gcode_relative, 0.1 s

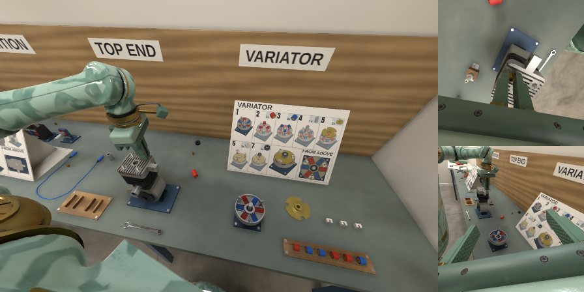R 353 -235 352, 25 96 -12, 91 -19 36, 110. L 333 371 223, 0 1 -100, -88 -48 -1, 9. Base. Camera 145 35 563, 65 30 -70, 43 -90 0

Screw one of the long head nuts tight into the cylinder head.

T2 G91 G1 X0.0 Y0.0 Z0.0 A0.0 B0.1 C0.8 S19.2
